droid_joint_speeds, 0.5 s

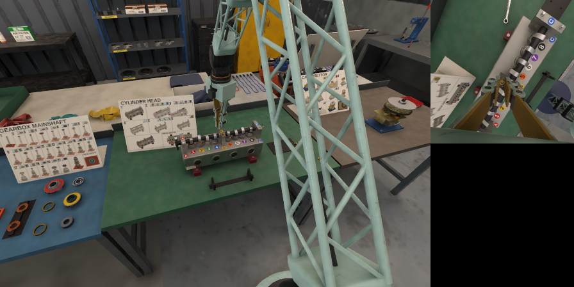R joints 4 40 100 0 41 -117, 819 -55 1018, 0 0 -100, -92 -38 0, 12. Torso joints 186. Base. Head -16 43. Camera 59 187 1621, 70 -20 -68, -27 -96 0

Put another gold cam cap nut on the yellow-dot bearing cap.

[0.00, 0.00, 0.00, 0.00, 0.00, 1.55, 1.00, 0.000, 0.000, 0.000, 0.000, 0.00, 0.00]
